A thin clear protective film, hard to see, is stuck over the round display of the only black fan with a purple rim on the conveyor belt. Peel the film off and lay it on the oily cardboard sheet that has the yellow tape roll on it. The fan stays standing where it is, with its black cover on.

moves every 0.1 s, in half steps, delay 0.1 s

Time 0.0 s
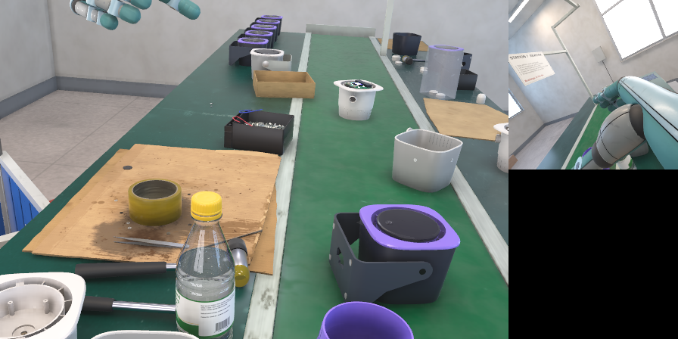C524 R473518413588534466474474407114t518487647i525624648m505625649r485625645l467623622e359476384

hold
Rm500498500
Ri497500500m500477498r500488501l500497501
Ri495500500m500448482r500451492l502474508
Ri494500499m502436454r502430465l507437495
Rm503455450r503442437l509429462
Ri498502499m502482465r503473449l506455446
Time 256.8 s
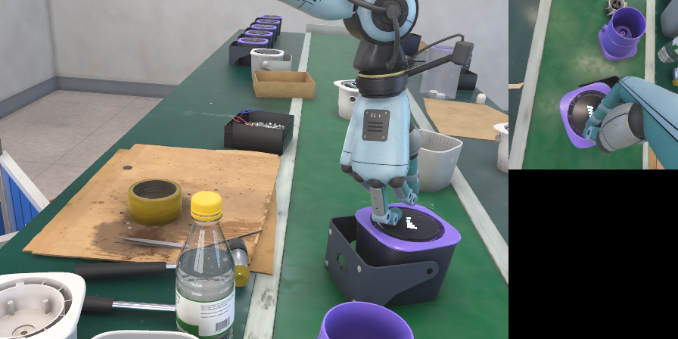C524 R558580414548576545465563430007t518550646i520561649m504588650r488551567l474550561e433492406

hold
hold
hold
hold
hold
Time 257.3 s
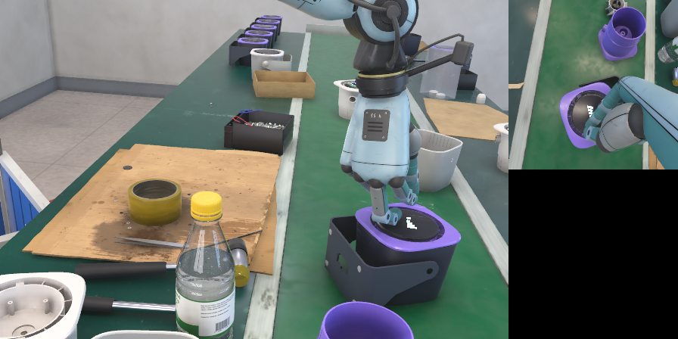C524 R558580414548576545465563430007t518550646i520561649m504588650r488551567l474550561e433492406

hold
hold
hold
hold
hold
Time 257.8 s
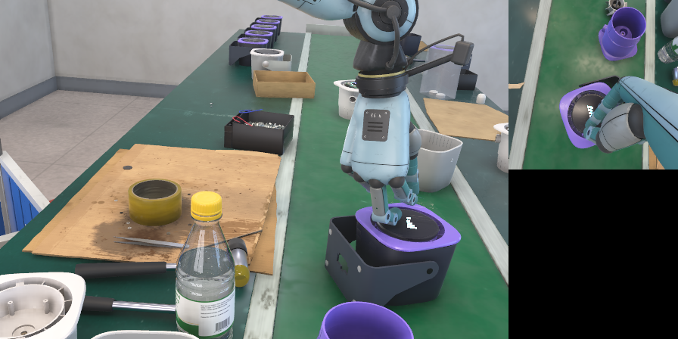C524 R558580414548576545465563430007t518550646i520561649m504588650r488551567l474550561e433492406

hold
hold
hold
hold
hold
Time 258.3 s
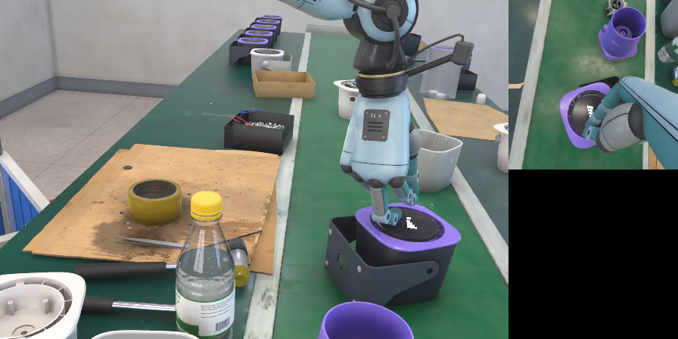C524 R558580414548576545465563430007t518550646i520561649m504588650r488551567l474550561e433492406

hold
hold
hold
hold
hold
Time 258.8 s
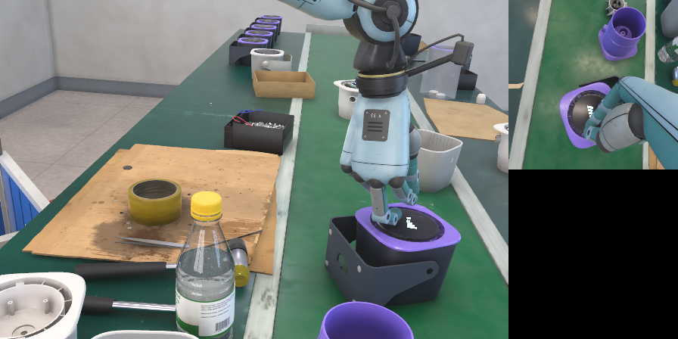C524 R558580414548576545465563430007t518550646i520561649m504588650r488551567l474550561e433492406

hold
hold
hold
hold
hold
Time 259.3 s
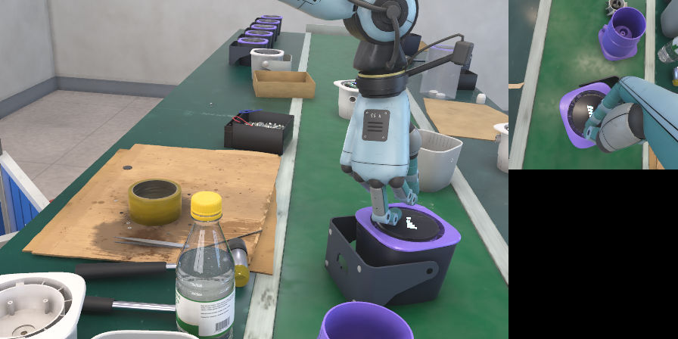C524 R558580414548576545465563430007t518550646i520561649m504588650r488551567l474550561e433492406

hold
hold
hold
hold
hold
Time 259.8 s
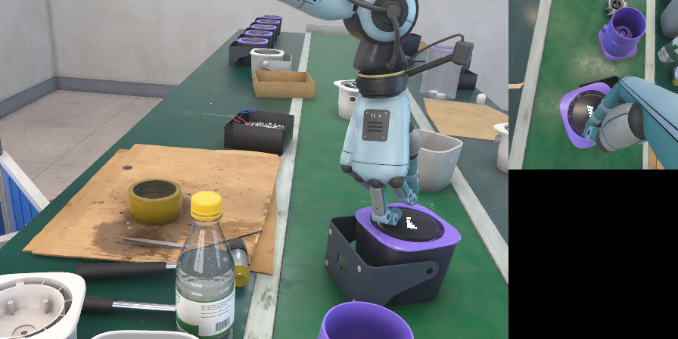C524 R558580414548576545465563430007t518550646i520561649m504588650r488551567l474550561e433492406

R497522500508498496500
R497522498515498494500
R496520495519500492500
R495520494522500491500
R495520494522500491500
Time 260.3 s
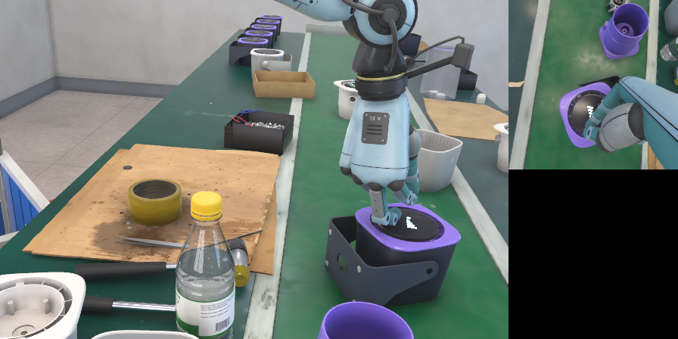C524 R558580413549573548467567433007t518550647i520561649m503588650r488551567l474550561e432491405

R495520494522500491500
hold
hold
hold
R499520504
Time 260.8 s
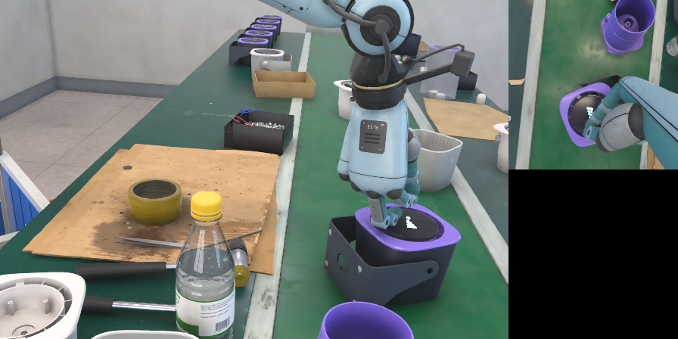C524 R558580412551567555469573440005t518550646i520561649m503585650r488551567l474550561e430491402

hold
hold
hold
hold
hold
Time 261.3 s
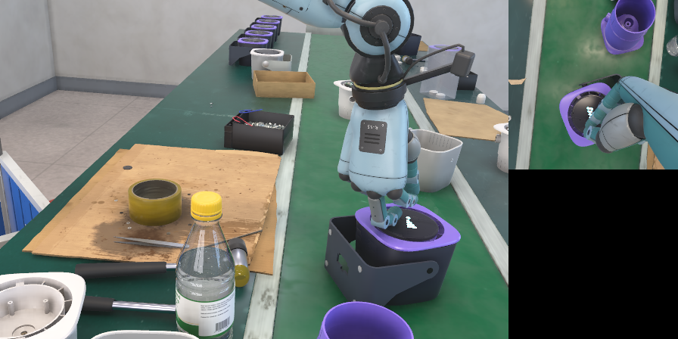C524 R558580412551566555469574440005t518550646i520561649m503586650r488551567l474550561e430491402

hold
hold
hold
hold
hold
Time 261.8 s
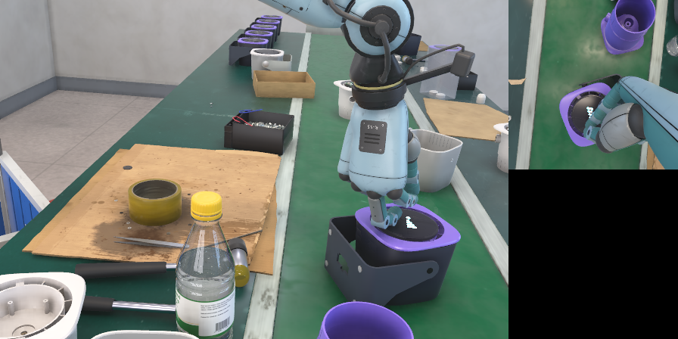C524 R558580412551566555469574440005t518550646i520561649m503586650r488551567l474550561e430491402

hold
hold
hold
hold
hold
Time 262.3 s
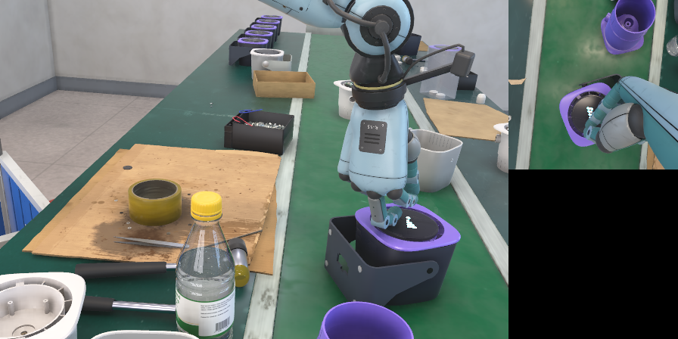C524 R558580412551566555469574440005t518550646i520561649m503586650r488551567l474550561e430491402

hold
hold
hold
hold
hold
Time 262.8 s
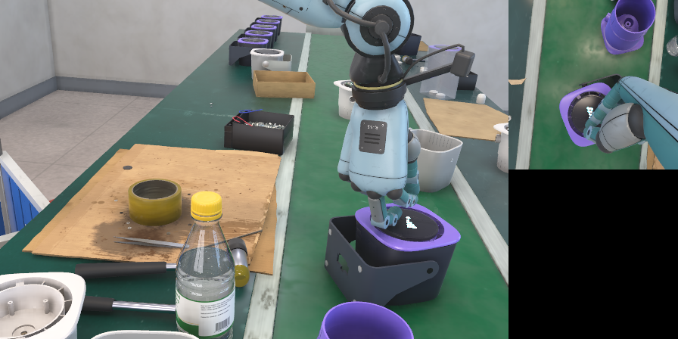C524 R558580412551566555469574440005t518550646i520561649m503586650r488551567l474550561e430491402

hold
hold
hold
hold
hold
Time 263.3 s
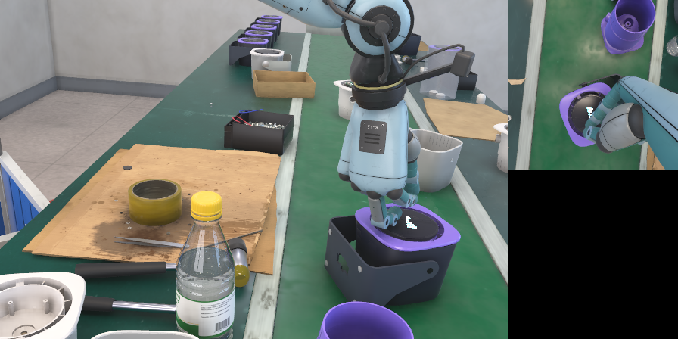C524 R558580412551566555469574440005t518550646i520561649m503586650r488551567l474550561e430491402

hold
hold
hold
hold
hold
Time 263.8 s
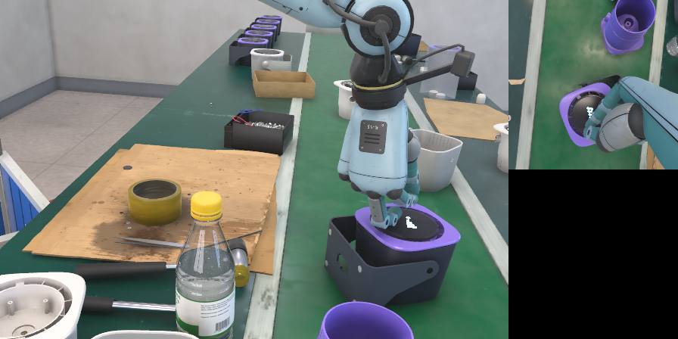C524 R558580412551566555469574440005t518550646i520561649m503586650r488551567l474550561e430491402

hold
hold
hold
hold
hold
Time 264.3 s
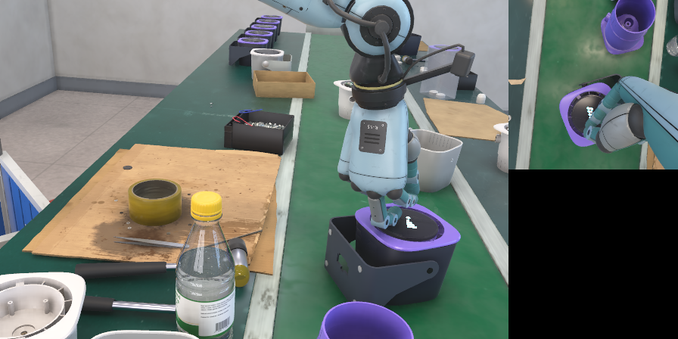C524 R558580412551566555469574440005t518550646i520561649m503586650r488551567l474550561e430491402

hold
hold
hold
R499514504498498499500
R498506503493498500500
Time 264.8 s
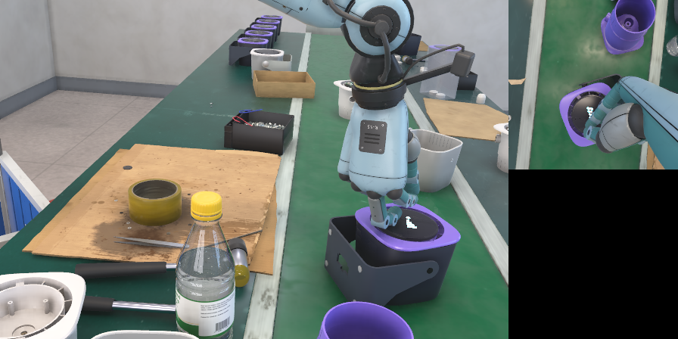C524 R558580412551566555469574440005t518550646i520561649m503585650r488551567l474550561e430491402

R499500504488500503500
R499494504482500504500m502516499
R499488502481500506500m504514498
R500484497481500506500m506512497
R499480494484500505500m505514497
